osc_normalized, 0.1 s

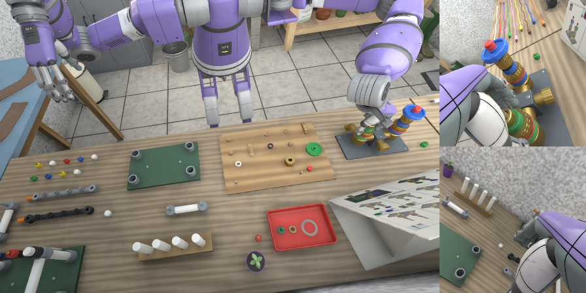R 295 -437 317, 0 0 -100, 100 0 0, 96, tips 15 -12 123, 21 106 124, 4 106 125, -13 107 122. L 458 386 91, 0 0 -100, 24 -97 0, 46, tips 15 -17 124, 24 -77 125, 7 -78 126, -10 -40 66. Base. Camera 792 -78 663, -53 -1 -85, 14 99 -9

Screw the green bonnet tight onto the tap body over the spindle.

[0.000, 0.000, 0.000, 0.000, 0.000, 0.000, -1.00, 0.000, 0.000, 0.000, 0.000, 0.000, 0.000, 0.000, 0.000, 0.000, 0.000, 0.000, 0.000, 0.000, 0.000, 0.000, 0.000, 0.000, 0.000, 0.10, -0.002, -0.015, 0.000, 0.000, 0.017, 0.000, 0.000, 0.021, -0.003, 0.000, 0.000, 0.000, 0.000, 0.000, 0.000]
